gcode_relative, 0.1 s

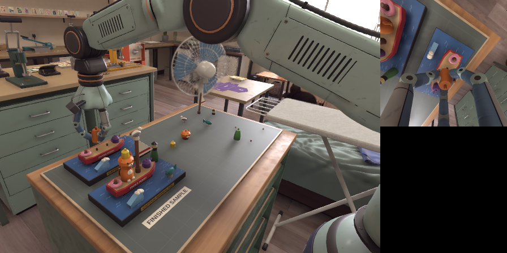R 673 100 116, 1 2 -100, 100 0 1, 24, tips 0 -18 145, 18 10 145, -19 11 146. Base. Camera 136 399 433, 52 -73 -44, -80 -60 6

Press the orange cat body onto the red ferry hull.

G91 G1 X1.0 Y-0.1 Z-5.4 A0.0 B0.0 C0.0 S9.9
M100 (thumb) 0.0 -2.6 2.3
M100 (index) 2.4 2.1 2.9
M100 (middle) -2.5 1.6 3.0
